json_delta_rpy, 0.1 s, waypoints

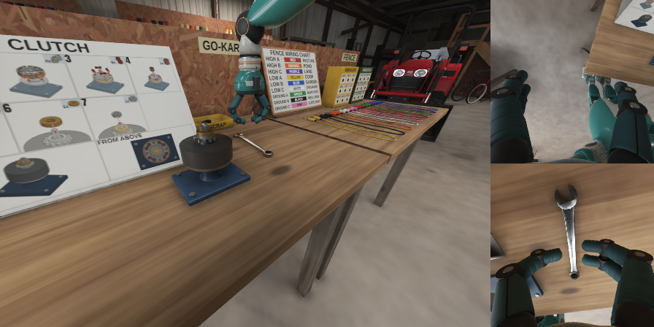R 520 -443 65, 0 -1 -100, -31 -95 1, 26, tips 0 -23 130, 12 21 131, -12 21 130. L 444 355 427, 0 0 -100, 0 -100 0, 126, tips 0 75 145, 12 -74 147, -12 -74 147. Base. Head -46 30. Camera 171 -65 212, 60 -62 -50, -72 -70 0

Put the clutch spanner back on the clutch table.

{"right": {"position": {"x": -0.1, "y": 0.0, "z": 36.7}, "rotation": {"roll": 0.0, "pitch": 0.2, "yaw": 0.0}, "thumb": {"thumb_x": 0.0, "thumb_y": 0.3, "thumb_z": 0.5}, "index": {"index_x": 0.0, "index_y": 0.2, "index_z": -0.1}, "middle": {"middle_x": 0.0, "middle_y": 0.2, "middle_z": -0.1}}, "left": {"position": {"x": 0.8, "y": -0.1, "z": -1.5}, "rotation": {"roll": 0.1, "pitch": 0.1, "yaw": 0.1}}, "base": {"forward": -0.3, "left": -0.1, "turn_left": 0.0}, "head": {"pan": 0.5, "tilt": -0.2}}
